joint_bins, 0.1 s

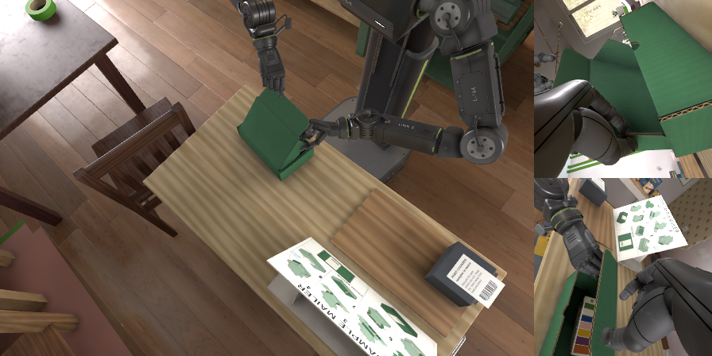R joints 66 53 -75 134 63 -56 12, 399 -54 215, 13 6 -99, 37 92 10, 25, tips 13 14 104, 13 65 105, 6 37 62, -9 34 55, -18 33 50. L joints 21 52 -75 120 -70 -34 39, 439 84 105, 97 -1 -26, -5 97 -22, 0, tips 12 -28 104, 15 -38 104, 5 -38 52, -9 -36 47, -18 -35 43. Torso joints 770. Base. Camera 762 471 1071, -17 -36 -92, -76 65 -11

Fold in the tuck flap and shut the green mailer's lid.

128 128 128 128 128 128 128 79 128 128 128 128 128 128 128 128 128 128 128 128 128 128 128 128 128 128 128 128 128 128 0 128 128 128 128 128 128 128 128 128 128 128 128 128 128 128 128 128 128 128
